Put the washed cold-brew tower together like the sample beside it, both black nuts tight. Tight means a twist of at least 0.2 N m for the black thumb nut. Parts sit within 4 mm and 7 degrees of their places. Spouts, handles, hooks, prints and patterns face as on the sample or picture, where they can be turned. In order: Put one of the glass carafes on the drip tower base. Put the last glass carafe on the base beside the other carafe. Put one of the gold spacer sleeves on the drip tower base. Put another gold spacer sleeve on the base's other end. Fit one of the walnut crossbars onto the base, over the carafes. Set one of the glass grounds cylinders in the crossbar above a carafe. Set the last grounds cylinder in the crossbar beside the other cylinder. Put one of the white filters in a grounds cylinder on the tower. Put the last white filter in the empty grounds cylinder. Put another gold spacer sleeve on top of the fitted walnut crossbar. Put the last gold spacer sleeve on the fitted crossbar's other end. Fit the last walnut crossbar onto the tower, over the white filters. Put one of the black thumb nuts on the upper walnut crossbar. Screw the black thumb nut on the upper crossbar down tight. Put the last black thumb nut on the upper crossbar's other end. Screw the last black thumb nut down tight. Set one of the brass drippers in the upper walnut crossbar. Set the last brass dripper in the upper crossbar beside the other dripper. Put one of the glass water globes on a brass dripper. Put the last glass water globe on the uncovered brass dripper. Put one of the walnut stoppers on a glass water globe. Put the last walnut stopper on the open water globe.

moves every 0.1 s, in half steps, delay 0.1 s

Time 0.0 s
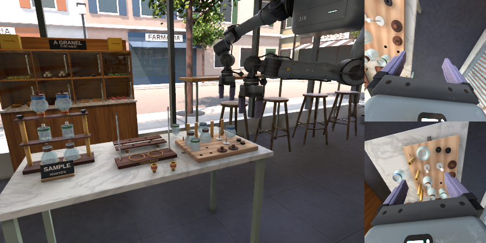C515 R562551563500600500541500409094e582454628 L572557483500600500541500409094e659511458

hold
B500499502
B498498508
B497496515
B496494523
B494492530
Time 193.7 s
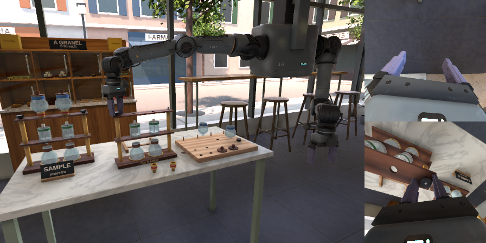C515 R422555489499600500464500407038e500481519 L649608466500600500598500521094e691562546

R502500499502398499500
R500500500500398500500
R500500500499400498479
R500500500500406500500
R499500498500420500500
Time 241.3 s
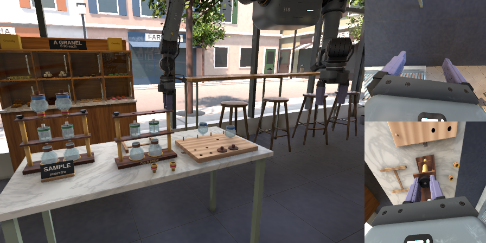C515 R479555517500600500544500410026e499412523 L649543466500600500598500521094e691497546

hold
hold
R500500500500496500512
R500500500500486500500
R500500500500454500500
R500500500500422500500
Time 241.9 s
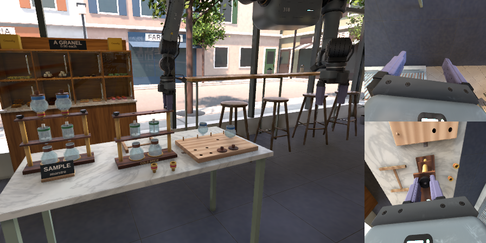C515 R479555517500600500558500418027e500412522 L649543466500600500598500521094e691497546

R500500500500406500500
R500500500500400500500
R500500500500396500500
R500500500500396500500
R500500500500396500500
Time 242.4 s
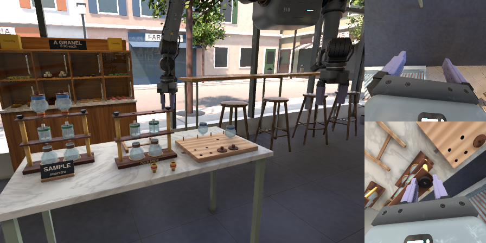C515 R479555517500600500600500499038e500412522 L649543466500600500598500521094e691497546

R499500498500396500500
R500500500501398502500
R500500500501396502500
R500500500502396499500
R500500500502398499500
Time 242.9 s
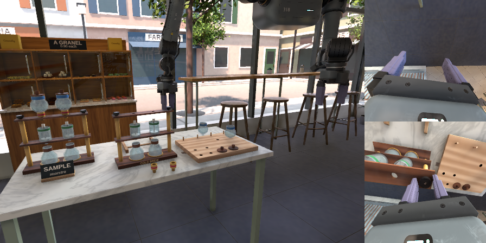C515 R479555517500600500556500583038e500412521 L649543466500600500598500521094e691497546

R500500500500396500500
R500500500500396500500
R500498500500396500500
R500498500500396500500
R500500500500398500500
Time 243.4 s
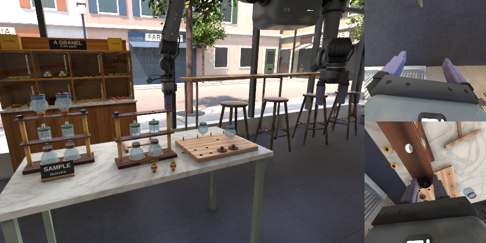C515 R479555517500600500470500595038e500412520 L649543466500600500598500521094e691497546

R500502500500398500500
R500500500500396500500
R501500502500396500500
R500500500500396500500
R500500500500398500500
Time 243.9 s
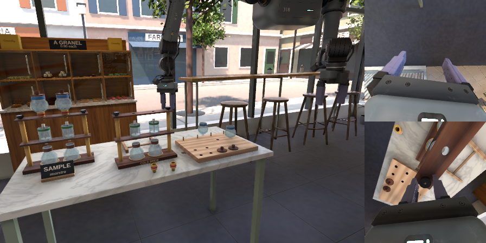C515 R479555517500600500404500528038e500412519 L649543466500600500598500521094e691497546

R499500498500398500500
R500500500500396500500
R500500500500396500500
R500500500500396500500
R500500500500396500500
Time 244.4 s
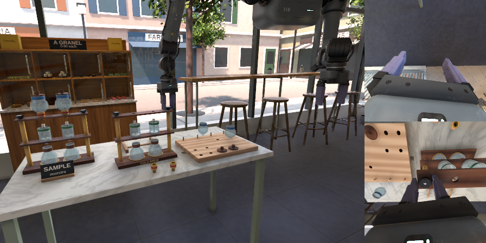C515 R479555517500600500430500428038e501412518 L649543466500600500598500521094e691497546

R500500500500398500478
R500500500500406500500
R500500500500420500500
R500500500500452500500
R500500500500484500500
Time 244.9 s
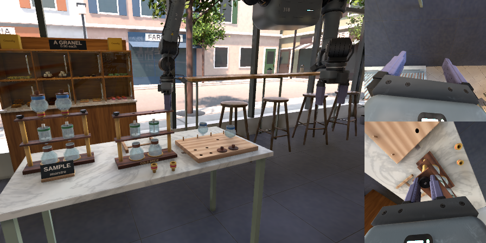C515 R479555517500600500498500400027e501412517 L649543466500600500598500521094e691497546

hold
hold
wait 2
R500500500500532500500
R500500500500568500500
R500500500500590500500
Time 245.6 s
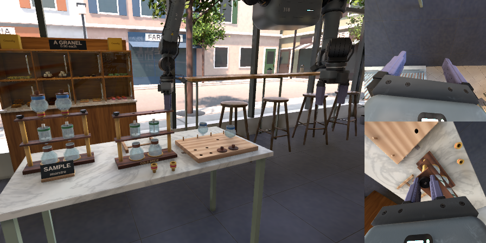C515 R479555517500600500476500403027e501412517 L649543466500600500598500521094e691497546

R500500500500594500500
R500500500500574500500
R500500500500548500500
R500500500500536500500
R500500500500534500500
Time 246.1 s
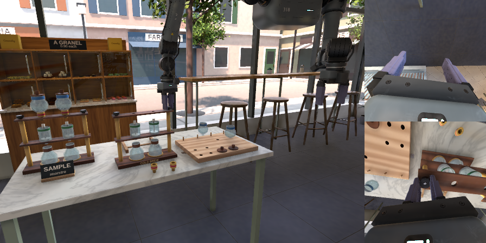C515 R479555517500600500424500435027e501412518 L649543466500600500598500521094e691497546

R500500500500534500500
R500500500500534500500
R500500500500534500500
R500500500500534500500
R500500500499536498500
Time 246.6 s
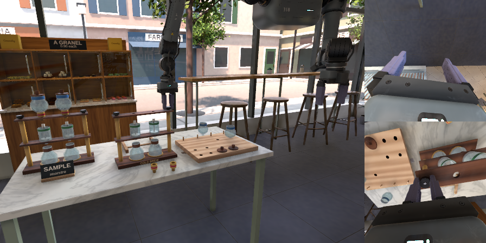C515 R479555517499600500408499460027e501412518 L649543466500600500598500521094e691497546

R500500500499536498500
R500500500502534499500
R500500500502538499500
R500500500500564500500
R500500500500584500500
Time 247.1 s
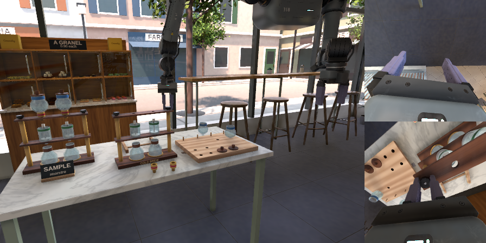C515 R479555517500600500400500505026e500412519 L649543466500600500598500521094e691497546

R500500500500572500500
R500500500500550500500
R500500500500538500500
R500500500500534500500
R500500500500534500500
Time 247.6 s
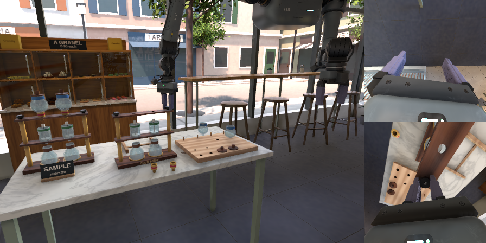C515 R479555517500600500414500550026e500412519 L649543466500600500598500521094e691497546

R500500500500538500500
R500500500500562500500
R500500500500590500500
R500500500498602501500
R500500500498604501500
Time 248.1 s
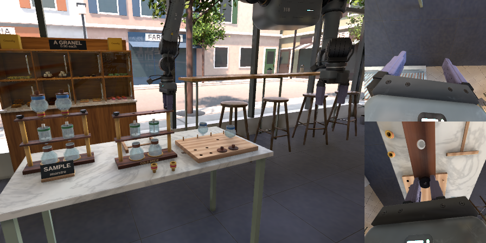C515 R479555517500600500467500594026e500412520 L649543466500600500598500521094e691497546

R500500500500604500500
R500500500500600500500
R500500500500576500500
R500500500498550501500
R500500500498538501500
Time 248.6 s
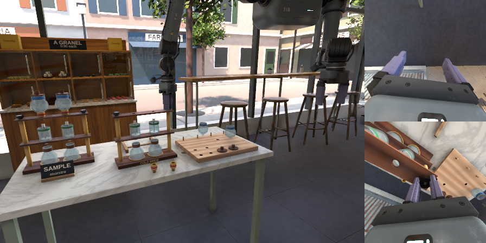C515 R479555517500600500543500590026e500412521 L649543466500600500598500521094e691497546

R500500500498534501500
R500500500498534501500
R500500500498538501500
R500500500498564501500
R500500500498586501500
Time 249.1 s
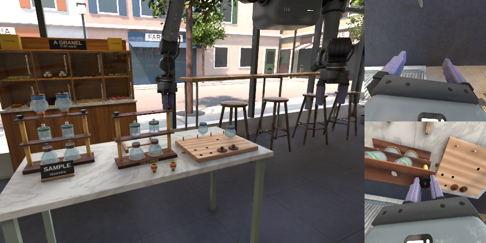C515 R479555517500600501571500571026e500412521 L649543466500600500598500521094e691497546

R500500500498572501500
R500500500498548501500
R500500500498536501500
R500500500498534501500
R500500500498534501500
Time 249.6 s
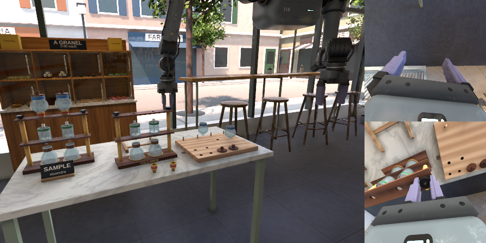C515 R479555517500600501598500520026e500412521 L649543466500600500598500521094e691497546

R500500500498540501500
R500500500498564501500
R500500500498590501500
R500500500498602501500
R500500500500598500500
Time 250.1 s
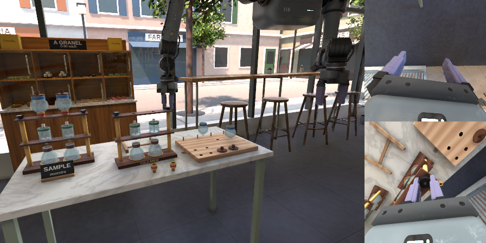C515 R479556517500600500588500453026e500412522 L649543466500600500598500521094e691497546

R500500500500570500500
R500500500500542500500
R500500500500528500500
R500500500500524500500
R500500500500524500500
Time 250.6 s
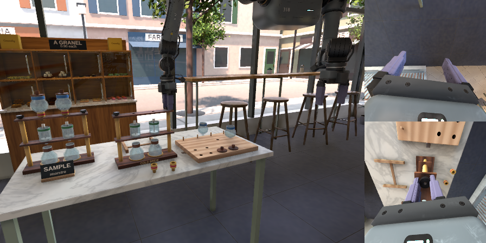C515 R479556517500600500562500421026e499412522 L649543466500600500598500521094e691497546

R500500500500522500500
R500500500500514500500
hold
hold
R500500500500496500512
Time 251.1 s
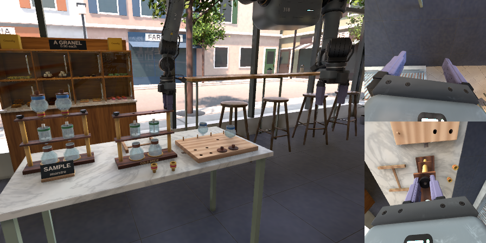C515 R479556517500600500551500414026e499412522 L649543466500600500598500521094e691497546

R500500500500486500500
R500500500500454500500
R500500500500422500500
R500500500500406500500
R500500500501400502500
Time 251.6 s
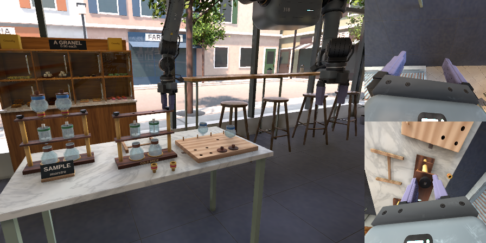C515 R479556517500600500582500443038e500412522 L649543466500600500598500521094e691497546

R499500498500398500500
R500500500500398500500
R500500500500398500500
R501500502500398500500
R498500501500398500500
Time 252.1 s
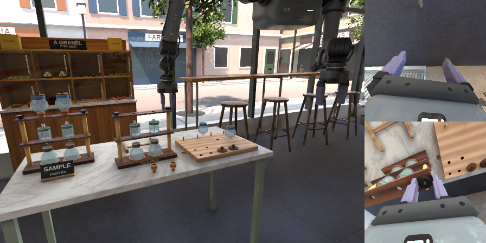C515 R479556517500600500593500535038e500412521 L649543466500600500598500521094e691497546

R500500500501398502500
R500500500500396500500
R500500500500396500500
R500500500500398500500
R500500500500400500478
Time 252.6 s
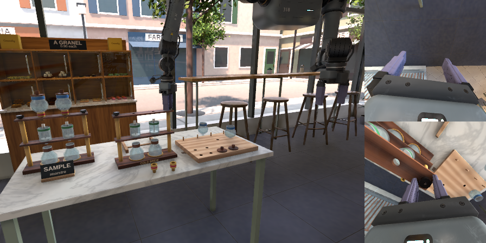C515 R479556517500600500513500599038e500412520 L649543466500600500598500521094e691497546

R499500498500406500500
R500498500500420500500
R500500500500452500500
R500500500
hold
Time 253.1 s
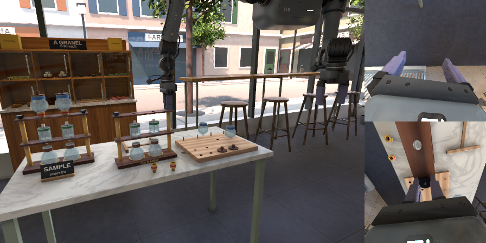C515 R479556517500600500457500590028e500412520 L649543466500600500598500521094e691497546

hold
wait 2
R500500500500534500500
R500500500500570500500
R500500500500592500500
R500500500500602500500
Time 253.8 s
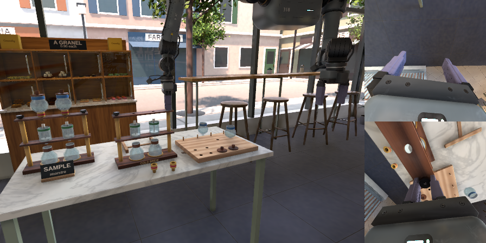C515 R479556517500600500500500600028e500412520 L649543466500600500598500521094e691497546

R500500500500606500500
R500500500500608500500
R500500500500610500500
R500500500500490500500
hold
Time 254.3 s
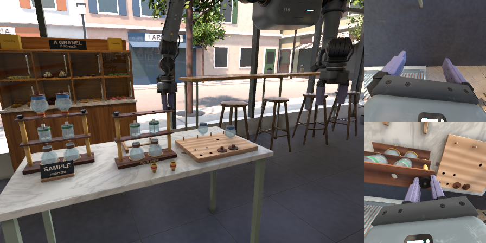C515 R479556517500600500560500580028e500412521 L649543466500600500598500521094e691497546

hold
hold
hold
R500500500500512500500
R500500500500524500500
R500500500500528500500
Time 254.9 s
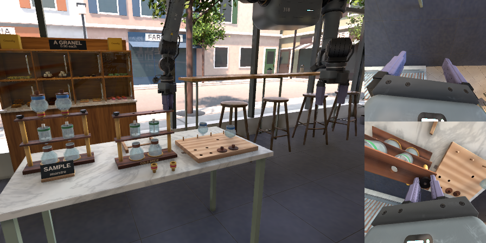C515 R479556517500600500555500584028e500412521 L649543466500600500598500521094e691497546

R500500500500526500500
R500500500500518500500
hold
hold
R500500500500516500500
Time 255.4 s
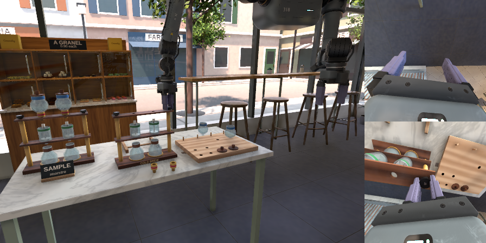C515 R479556517500600500568500573026e500412521 L649543466500600500598500521094e691497546

R500500500500528500500
R500500500500532500500
R500500500500532500500
R500500500500522500500
hold
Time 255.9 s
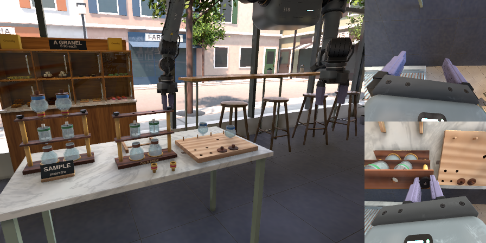C515 R479556517500600500583500556026e500412521 L649543466500600500598500521094e691497546

hold
R500500500500516500500
R500500500500530500500
R500500500500534500500
R500500500500534500500
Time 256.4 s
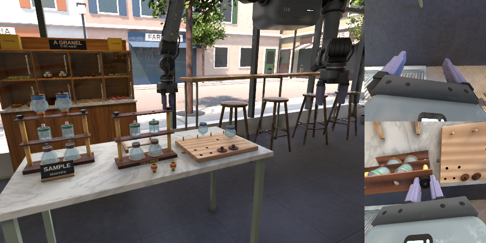C515 R479556517500600500590500544026e500412521 L649543466500600500598500521094e691497546

R500500500500522500500
R500500500500510500500
hold
hold
R500500500500504500510
hold
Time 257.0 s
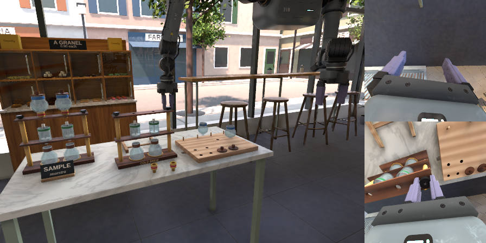C515 R479556517500600500594500534026e500412521 L649543466500600500598500521094e691497546

hold
hold
hold
hold
hold
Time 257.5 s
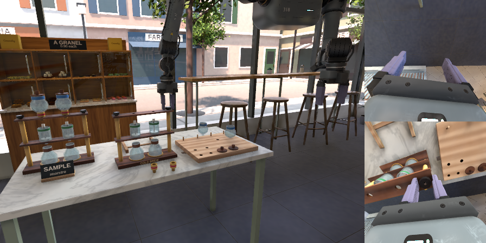C515 R479556517500600500595500532036e500412521 L649543466500600500598500521094e691497546

hold
R500476500500500500510
R499452498
R491450492502496501500
R485462486502492501500
R468474470505482503500
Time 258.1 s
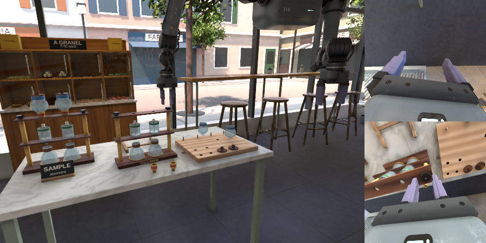C515 R478547516499600501594500534045e501403520 L649543466500600500598500521094e691497546

R450484453509470503500
R441492445512464505500
R441496443510464505500
R448498441509464508500
R458498438509464508500
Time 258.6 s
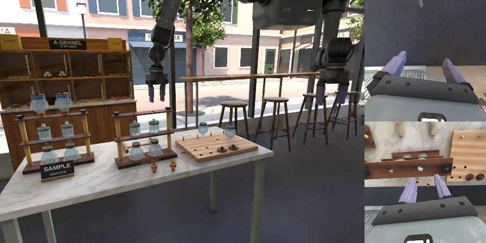C515 R466544504495600508582500557046e501407519 L649543466500600500598500521094e691497546

R470500436509464510500
R482500434509464510500
R502500430507464510500
R514500431507464510500
R522510435507464510500
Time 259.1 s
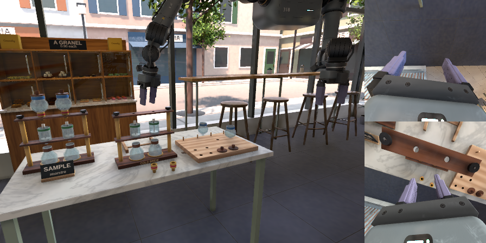C515 R459543484482598512555500584046e501422519 L649543466500600500598500521094e691497546

R524526440505464511500
R520548450504464511500
R516568462504464511500
R509586474502466512500
R504592484502468512500
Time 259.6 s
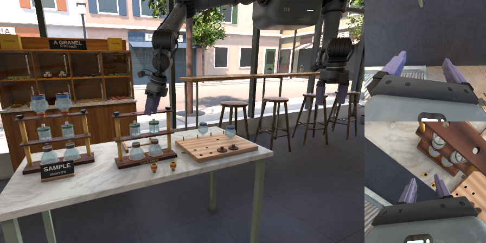C515 R464556470469595508524499597046e505442517 L649543466500600500598500521094e691497546

R502576493500476508500
R499552496500484506500
R496524499
hold
R498500501
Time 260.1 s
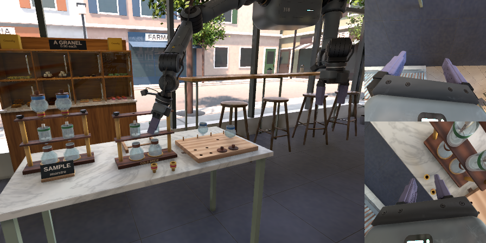C515 R465570469463593504508499600046e510452516 L649543466500600500598500521094e691497546

hold
hold
R500506500e498506501 L500508500e500508500
R499520498e498518501 L500520500e500520500
R500534500e498532501 L500534500e500534500
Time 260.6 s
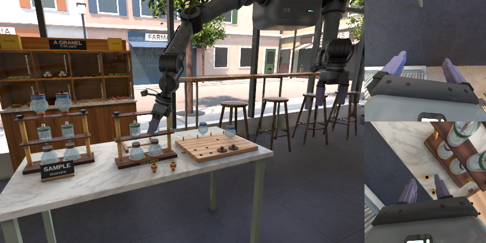C515 R464572469463593503508500600046e510454516 L649545466500600500598500521094e691499546

R500544500e500544500 L500544500e500540500
R500554500e506552498 L500552500e501542502
R500552500e506550498 L500550500e501542502
R502544499e500542500 L502544499e500542500
R500538500e497538503 L500538500e500542500
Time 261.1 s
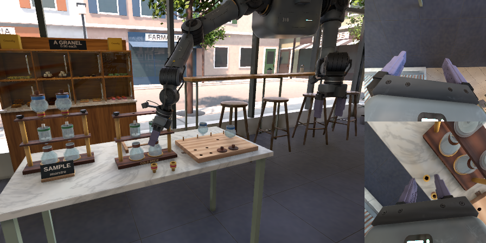C515 R465586469463593503508500600046e511467515 L649559466500600500598500521094e691511546

R500540500e499540502 L500540500e500542500
R499544502e500542500 L500544500e500542500
R500544500e500542500 L500542500e500542500
R500540500e498540501 L500540500e500542500
R500540500e499540502 L500540500e500542500
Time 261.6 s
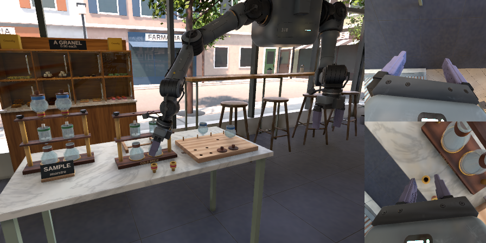C515 R465597469463593503508500600046e511479515 L649570466500600500598500521094e691523546

R500536500e495534504 L500536500e500542500
R500524500e493524504 L500524500e499536498
hold
R498500499
hold
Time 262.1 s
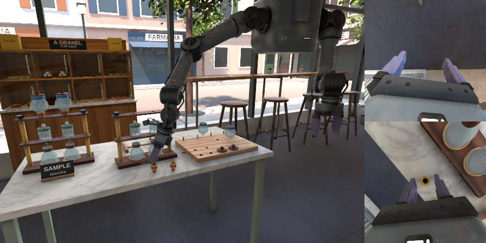C515 R464602469462593503508500600046e510484516 L649575466500600500598500521094e691530546

hold
hold
R501520498
R501540498
R506544498
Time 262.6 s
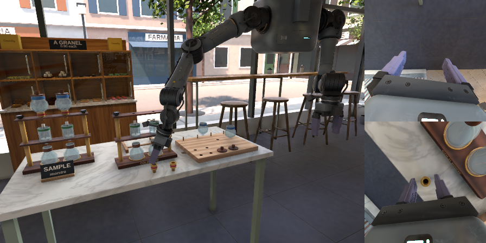C515 R464607469463593503508500600046e513489514 L649575466500600500598500521094e691530546

R504536499498498501476
R499520498
R498508499500500500500
hold
hold
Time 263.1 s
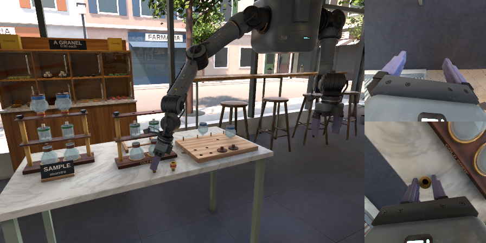C515 R465612468463593503507500600028e517493512 L649576466500600500598500521094e691530546

R501500502
hold
R500500500500500500493
R500500500500500500504
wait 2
R498478501
R496452501500502500500
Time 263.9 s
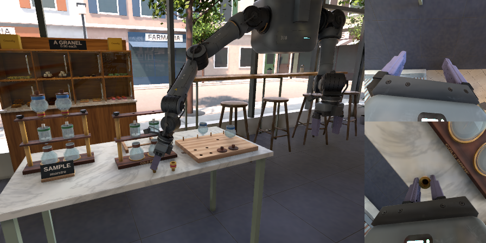C515 R465612469463593503507500600028e515492513 L649576466500600500598500521094e691530546

R487426504500508500500
R481410506500514500500
R477398507500518500500
R473394508499518498500
R470392511501520498500
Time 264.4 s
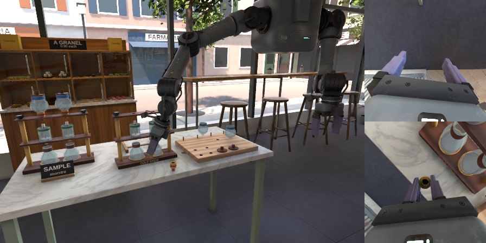C515 R461589470463593506518501598028e504471518 L649576466500600500598500521094e691530546

R470392518502522499500
R468396525500522500500
R464398532500522500500
R461404543502522499500
R458410555500524500500
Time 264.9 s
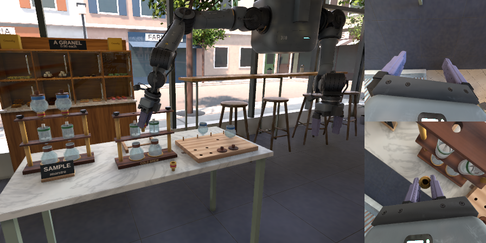C515 R452560477465593513537501593028e501444517 L649576466500600500598500521094e691530546

R456424568499524498500
R456438576499522498500
R461464572500518500500
R470490559502512499500
R484516536502506499500
